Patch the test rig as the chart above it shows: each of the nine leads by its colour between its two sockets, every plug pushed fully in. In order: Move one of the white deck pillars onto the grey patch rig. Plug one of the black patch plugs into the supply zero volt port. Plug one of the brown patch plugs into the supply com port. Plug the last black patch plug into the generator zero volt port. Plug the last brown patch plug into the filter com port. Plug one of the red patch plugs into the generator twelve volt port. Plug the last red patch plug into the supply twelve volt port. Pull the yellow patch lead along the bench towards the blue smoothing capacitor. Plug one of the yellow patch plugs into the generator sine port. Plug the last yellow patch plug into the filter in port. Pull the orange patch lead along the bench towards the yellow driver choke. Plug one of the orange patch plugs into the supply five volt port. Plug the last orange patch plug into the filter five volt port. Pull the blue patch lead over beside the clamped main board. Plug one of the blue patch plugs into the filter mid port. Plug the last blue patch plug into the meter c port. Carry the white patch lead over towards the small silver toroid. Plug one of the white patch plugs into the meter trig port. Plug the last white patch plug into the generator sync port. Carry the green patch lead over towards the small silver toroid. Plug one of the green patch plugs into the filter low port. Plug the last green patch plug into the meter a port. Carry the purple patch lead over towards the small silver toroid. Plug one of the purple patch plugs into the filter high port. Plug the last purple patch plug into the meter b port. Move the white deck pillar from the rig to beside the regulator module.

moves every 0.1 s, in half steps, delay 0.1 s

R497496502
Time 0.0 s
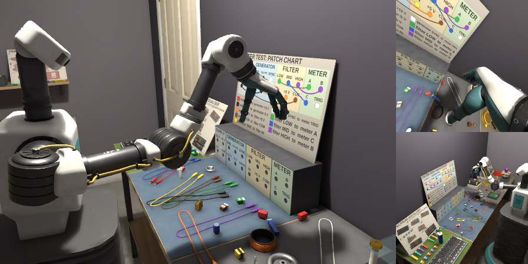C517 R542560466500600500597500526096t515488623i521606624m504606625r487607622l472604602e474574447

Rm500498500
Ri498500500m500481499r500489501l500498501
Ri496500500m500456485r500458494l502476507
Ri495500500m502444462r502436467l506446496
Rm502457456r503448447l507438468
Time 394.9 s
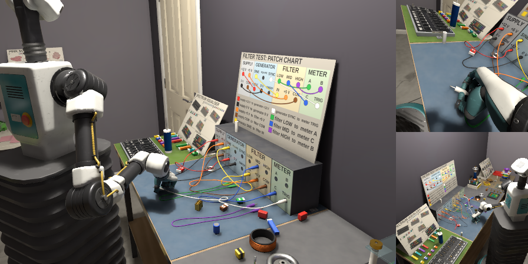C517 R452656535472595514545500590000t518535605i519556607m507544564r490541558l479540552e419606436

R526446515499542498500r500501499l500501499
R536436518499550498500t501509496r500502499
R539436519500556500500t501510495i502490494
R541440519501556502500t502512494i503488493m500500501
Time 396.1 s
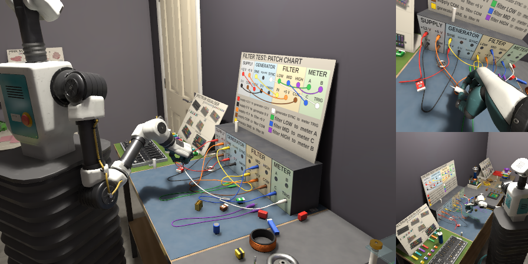C517 R478629545493594533600504509000t518535606i519556608m507545563r490543556l478542551e414619469

R556480516499556506500
R555484514498556504500t502517490i504484489
R553490511497556502500t501514492i503486491m500500499
R552492509497556500500t501513493i503487492
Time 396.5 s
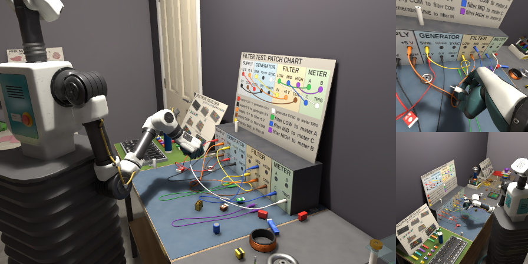C517 R490625548502594534595509470000t518535606i519556608m507545563r490543556l478542551e422619484

R553496508496556498500t501509496i502491495
R556498508498556497500
R562504509499556498500t501509496
R569508509502556499500
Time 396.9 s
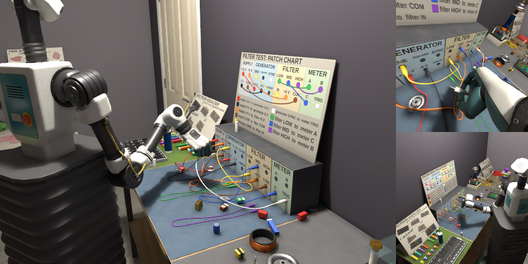C517 R502625549515594529577507436001t518535606i519556608m507545562r490543556l478542551e430616497

R578518512507554502500
R585524517510550507500t501511494i501489493m500500501
R581528519512536509500t502513493i502488492
R574526520509522508500t502515491i501486490
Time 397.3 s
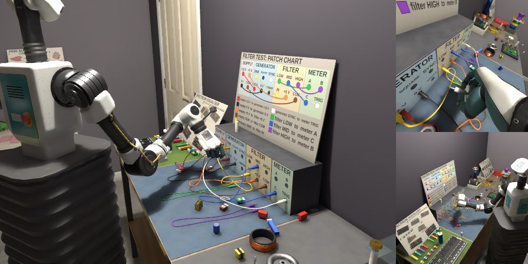C517 R518628552523594525548511413001t518535606i521556608m507545562r490543556l478542551e443609506

R559522516506510505500t503517490i499485489
R541514512t503519489i503483488
R519508506t503519489i504482488
R504500502
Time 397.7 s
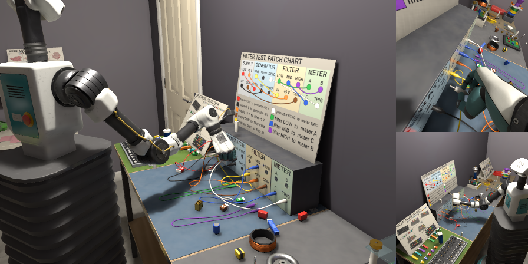C517 R531634555522594527538517409000t518535606i519556608m507545563r490543556l478542551e452601512

Rt503515492i503486491m500500499
Rt502511495i502490494r500501499l500501499
R497496500t501509496i502492495
hold
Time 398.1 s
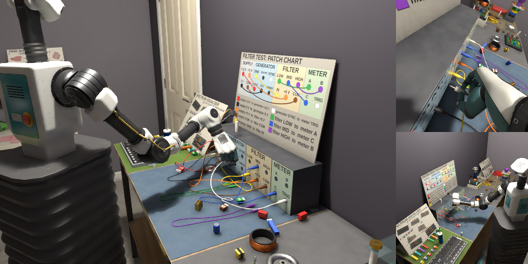C517 R532634555522594527538517409000t519535606i519556608m507545562r490543555l478542551e453601512

Ri501491495l500499501
R496494498
Rm500500501r500499501
hold
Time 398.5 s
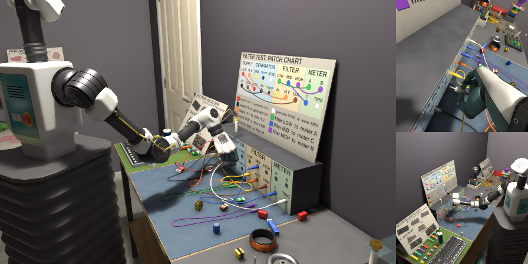C517 R532634555522594527538517409001t518535606i519556608m507545562r490544555l478542550e453601512

hold
hold
R500496500
R504496499
R508496501
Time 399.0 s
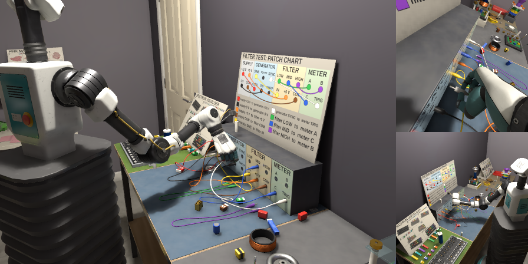C517 R532634555522594527538517409001t518535606i519556608m507545563r490543556l478542551e453601512

R510496500
R508496501
R507496502
R504496502
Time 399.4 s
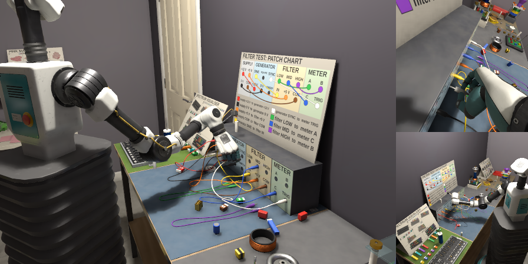C517 R534634556522594527538517409001t518535606i519556608m507545563r490543556l478542551e454600513

R504496502
R502494503501502502500
R501494502500502503500
R500494503498504504500
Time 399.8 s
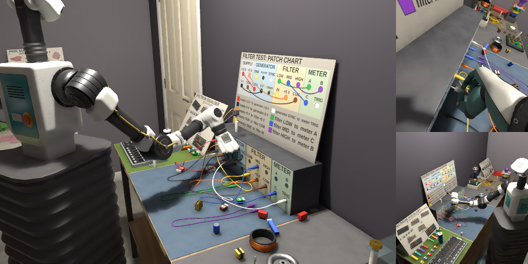C517 R535634556521594527538518409001t518535606i519556608m507545563r490543556l478542551e455599514

R500494503498504504500
R500494503498502504500
R501494502498502504500
Rt502510495i502490494l501500500
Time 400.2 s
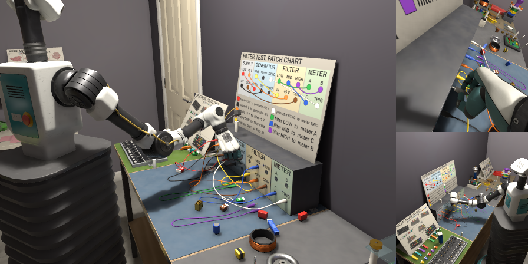C517 R536634557519595525535517408001t518535606i519556608m507545563r490543556l478542551e456597516

R501496502t502512493i502488492
Rt503514492i503486491
Rt503516491i503484489
R497496500t503518490i502482487
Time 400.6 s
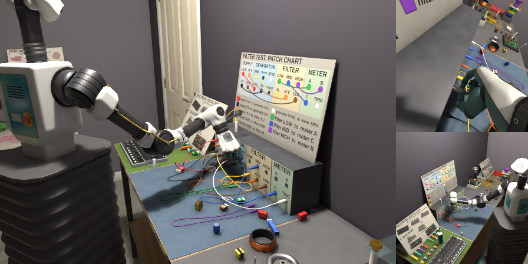C517 R536634557518595525534517408000t518535606i520556608m507545563r490543556l478542551e457596517

Ri503483488
hold
hold
hold
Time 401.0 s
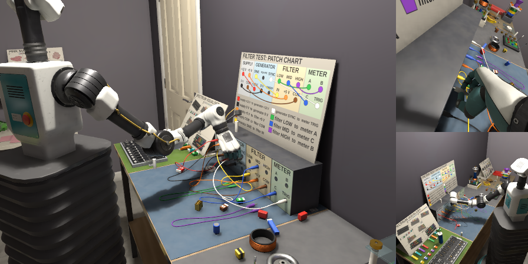C517 R536634557519595525535517408000t518535606i519556608m507545563r490543556l478542551e457596517

hold
R501494502502498499500t502515492i503485491m500500499
R505494504t502511495i502489494r499501499l500501499
R509494506t502512494i502488493
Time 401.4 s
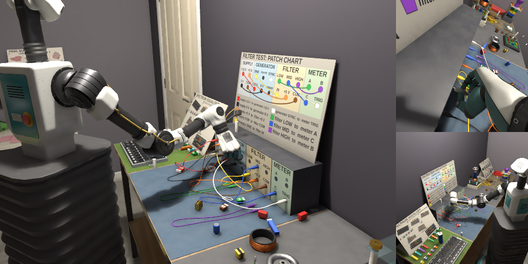C517 R536634557519595525535518408000t518535606i519556608m507545562r490543556l478542551e457596517

R512494506500500500500t503514493i503486491
R513494508t502516491i503484489
R512494509t503518489i503482487m500500501r500500501l501499501
R514494509t504519489
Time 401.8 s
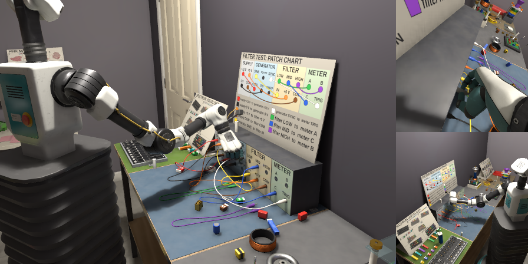C517 R537634557518595525535517408000t517535606i519556608m507545562r489544555l478543550e458594518

R517494510i504482487
R518494511
R517494510
R514494509t503518489
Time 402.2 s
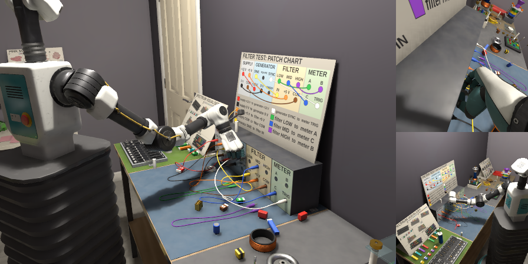C517 R539634558518595525535517408000t516536606i519556608m507545563r490544556l478542551e459592520

hold
R513492508
hold
R512492509
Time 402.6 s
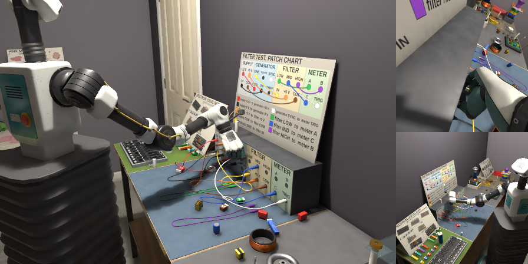C517 R539634558518595525535517408000t514536605i519556608m507545563r490544556l478542551e459592520

hold
hold
R502494503t504514493i503485491
R497496500t502505498i501494498
R496496498t500499500i500501500
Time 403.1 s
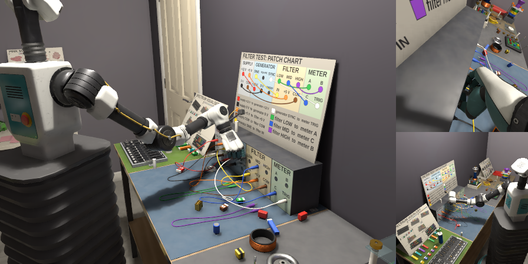C517 R539634558519595525535518408000t514536606i519556608m507545563r490544556l478542551e459592520

Rt500497500i500503500
Rt499495500i499505500
R496494501t502492500i499509499m500499505r500498503l501498502
R492488499t503492501m500498507r500499503l501498505
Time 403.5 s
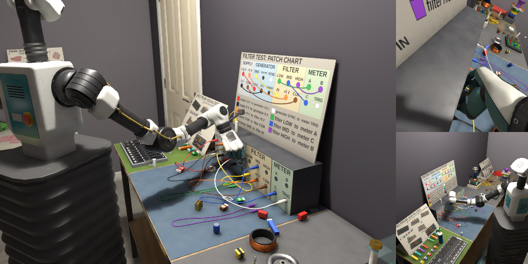C517 R540634558519595525535518408006t514532606i518560609m507545563r490544556l478542551e459593519

R489480496500498500500t503498500i499504499m500498507r500499505l500499504
R477470492501486502500m500500506r500499503l500499503
R465464486502474503500t501503500i500499500m500500505r501497504l500500502
R455470483502456503500r500498504
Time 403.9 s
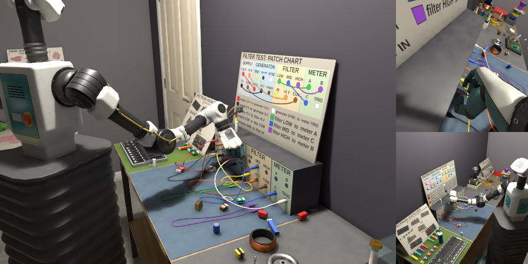C517 R537630557516595527540518410012t517528606i517566608m507543572r490542561l478539556e458595517

R454482482502444503500l501500502
R457492485502438503500r500500502
R459496485501438502500r500500502l500500502
R460498487500438500500l500500502
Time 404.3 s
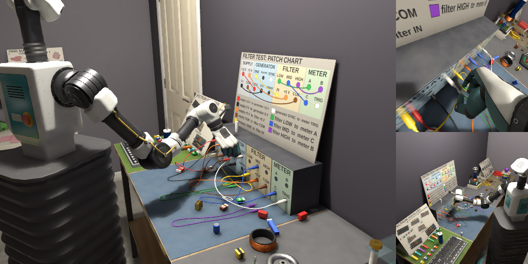C517 R528627554503595532570521432010t517529606i517565608m507543574r490540565l479539558e455603504

R460498487502438499500
R460496487502438496500
R462494489501438494500
R463494490501436494500
